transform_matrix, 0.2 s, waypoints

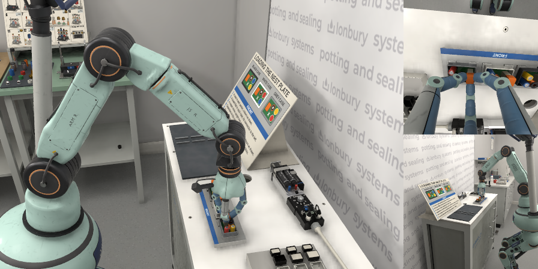R 418 -118 55, 0 -1 -100, 44 90 -1, 12, tips 0 -16 146, 12 7 146, -11 6 146. Base. Camera 185 -920 845, 17 83 -53, 98 -20 0
matrix: -0.899 0.437 -0.002 0.418 0.437 0.899 -0.007 -0.118 -0.001 -0.007 -1.000 0.055; gripper: 0.012; thumb: 0.000 -0.016 0.146; index: 0.012 0.007 0.146; middle: -0.011 0.006 0.146
base: 0.000 0.000 0.000

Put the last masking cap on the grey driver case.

matrix: -0.899 0.437 -0.002 0.418 0.437 0.899 -0.006 -0.118 -0.001 -0.006 -1.000 0.055; gripper: 0.000; thumb: 0.000 -0.008 0.142; index: 0.004 -0.003 0.140; middle: -0.006 0.002 0.143
